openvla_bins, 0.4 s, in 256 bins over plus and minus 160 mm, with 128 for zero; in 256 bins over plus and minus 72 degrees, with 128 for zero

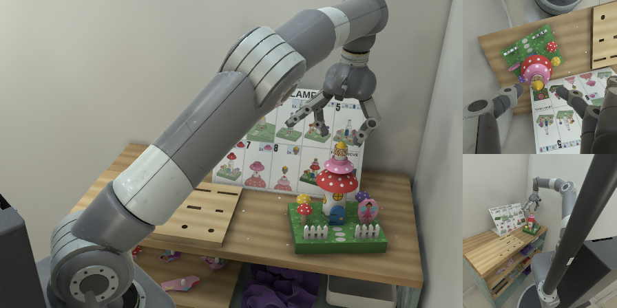R 257 -50 1184, -3 84 54, -87 -29 39, 58, tips 0 -41 176, 30 117 163, 0 40 178, -30 117 164. Camera 828, 0 -86 -50

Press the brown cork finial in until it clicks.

103 109 89 128 128 128 100 128 128 128 128 131 125 128 128 128 128 131 126
